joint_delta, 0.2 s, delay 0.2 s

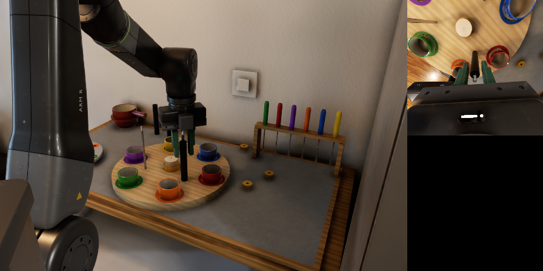R joints 30 25 95 0 60 -34, 396 -267 123, 0 0 -100, 8 -100 0, 27. Torso joints 462. Base. Camera -337 -146 511, 88 -21 -42, -23 -97 -1

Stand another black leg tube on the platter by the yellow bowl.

R498482477500542502511 B500500500
